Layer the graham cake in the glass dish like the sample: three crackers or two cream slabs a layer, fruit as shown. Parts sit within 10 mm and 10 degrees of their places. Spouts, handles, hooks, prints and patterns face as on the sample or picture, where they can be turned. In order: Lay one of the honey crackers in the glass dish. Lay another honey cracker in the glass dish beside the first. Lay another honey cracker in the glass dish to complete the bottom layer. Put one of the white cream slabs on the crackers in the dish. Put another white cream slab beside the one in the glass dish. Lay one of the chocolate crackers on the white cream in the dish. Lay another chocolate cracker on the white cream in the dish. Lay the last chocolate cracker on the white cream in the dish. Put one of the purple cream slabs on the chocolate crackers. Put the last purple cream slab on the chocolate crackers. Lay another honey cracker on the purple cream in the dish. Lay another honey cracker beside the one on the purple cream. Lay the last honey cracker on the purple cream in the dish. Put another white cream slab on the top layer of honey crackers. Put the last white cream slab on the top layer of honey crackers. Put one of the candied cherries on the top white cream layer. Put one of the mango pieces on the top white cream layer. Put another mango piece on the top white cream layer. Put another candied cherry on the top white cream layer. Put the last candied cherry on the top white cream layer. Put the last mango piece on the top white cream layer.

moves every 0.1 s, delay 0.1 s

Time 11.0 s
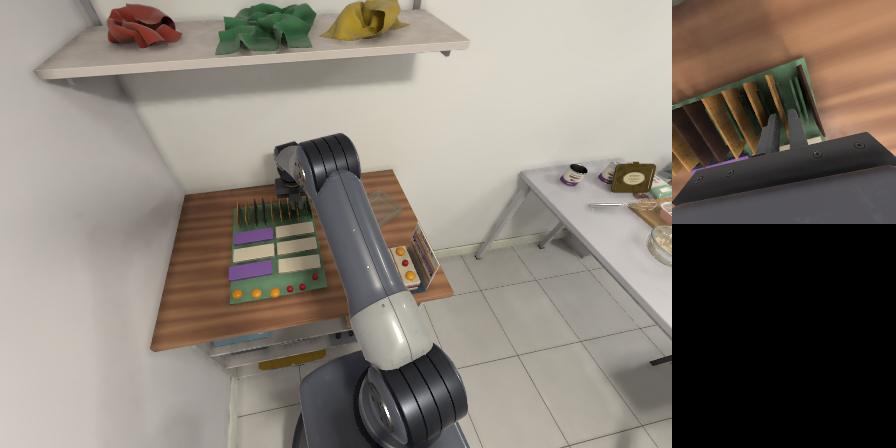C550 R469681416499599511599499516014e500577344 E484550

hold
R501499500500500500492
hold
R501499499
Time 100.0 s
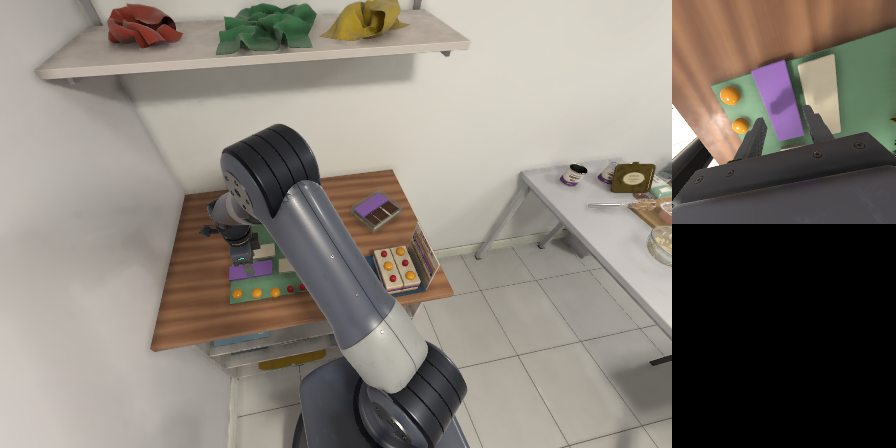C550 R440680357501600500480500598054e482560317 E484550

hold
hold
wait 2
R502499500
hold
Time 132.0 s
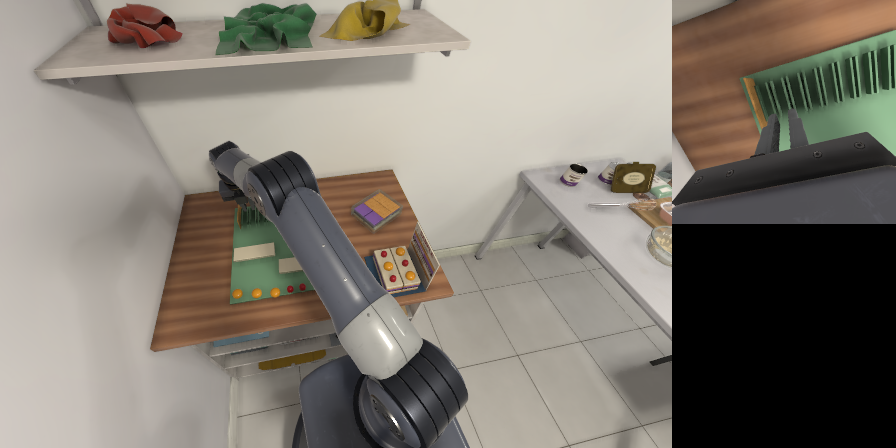C550 R427672406498598517598499519015e478586335 E484550

R486503499
hold
R501498500
R501499500
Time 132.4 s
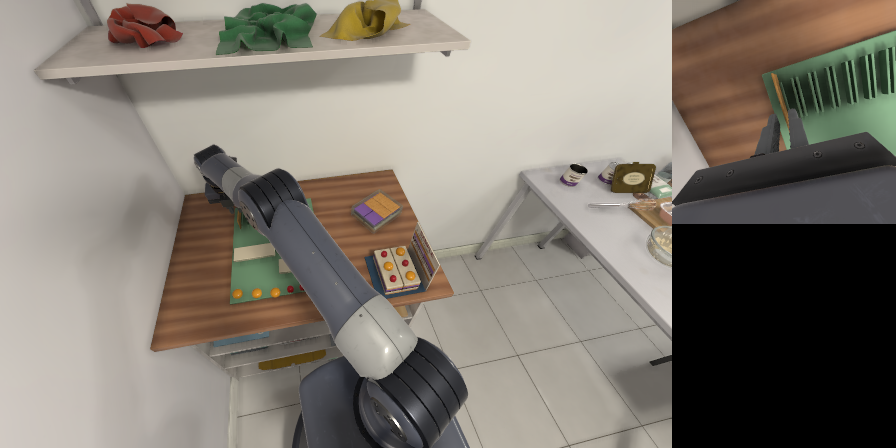C550 R421674406497598517598500519015e476590335 E484550

hold
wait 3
R502498500
hold
R501499500
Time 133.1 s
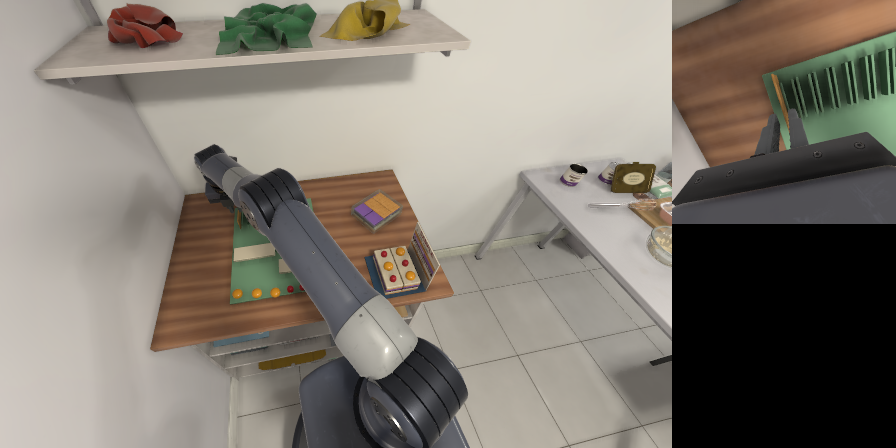C550 R421674406496598517598500519015e476590335 E484550

hold
hold
R501503500
R501508500500501500500
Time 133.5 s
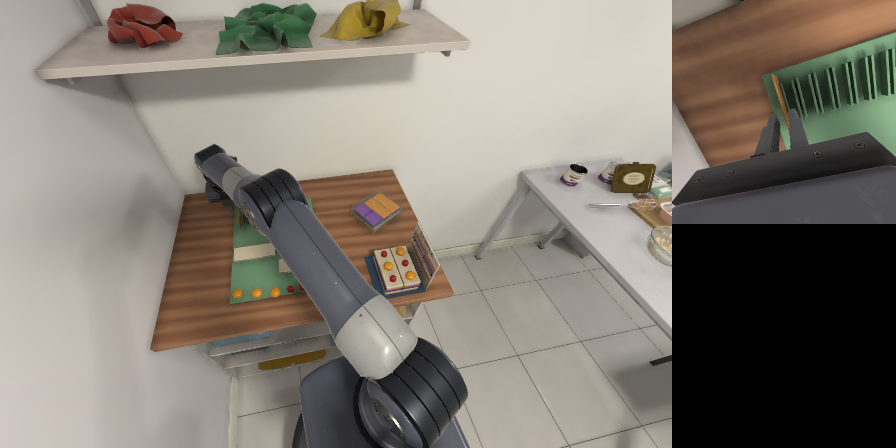C550 R421674407496598517598500519015e476590335 E484550

R501510500
R501509499
R501509499
R501508499
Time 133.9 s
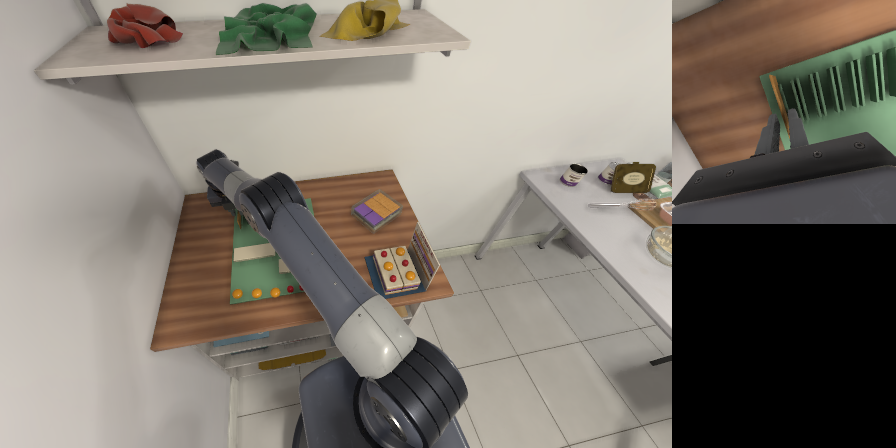C550 R421679407497598517598500518015e475593336 E484550

R501505499
hold
hold
R501499500500500500491
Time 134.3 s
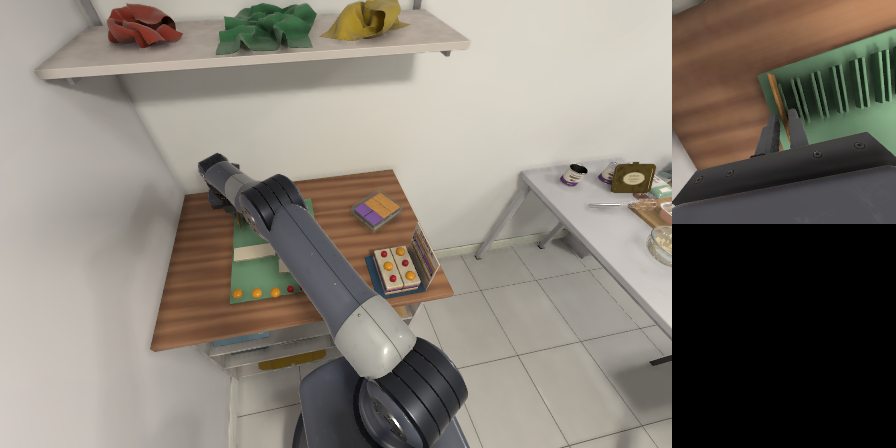C550 R421680406497598517598500518015e475594336 E484550

hold
hold
R501498499
hold
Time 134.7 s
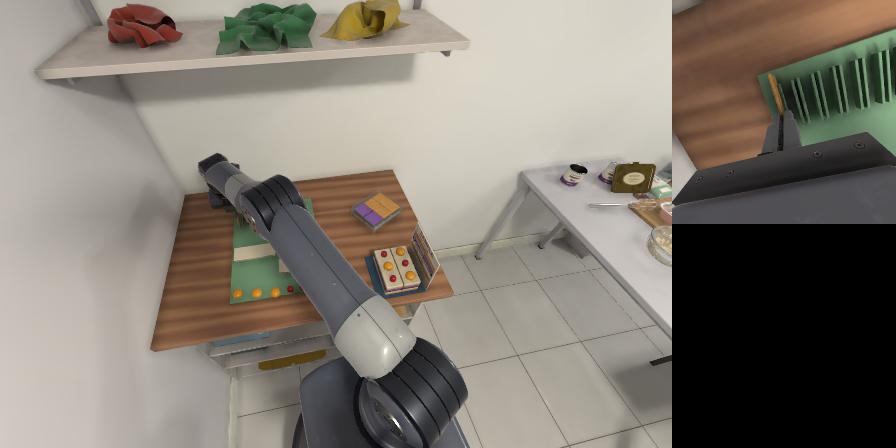C550 R421680407497598517598500518003e475594336 E484550

hold
hold
R501486499
R502473499
R506466499500499501500
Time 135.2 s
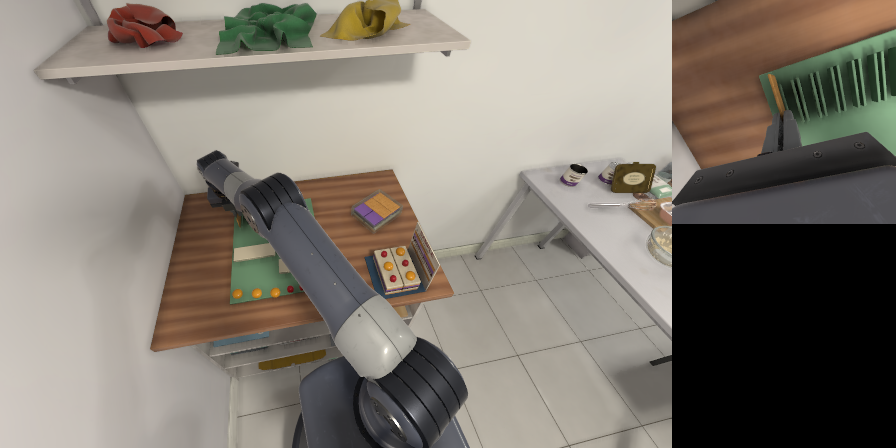C550 R421675406497598517598500518003e476591335 E484550

R513469499499498501500
R531479500498495504500
R549492500497492506500
R559499500497491507500
